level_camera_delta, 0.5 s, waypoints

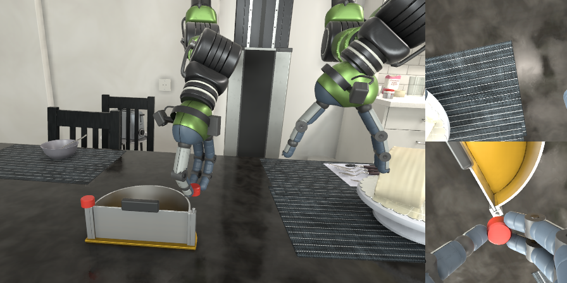R -26 215 443, 0 100 3, 43 -3 90, 15, tips 0 -15 145, 12 16 147, -12 17 146. L 213 144 433, 0 100 0, -95 0 31, 126, tips 0 75 145, 12 -74 147, -12 -74 147. Base. Camera 346, 1 28 96, 100 -4 0

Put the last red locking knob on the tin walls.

R500518500500500500485t500509497i500491497m500493498 L499500500 B499500500
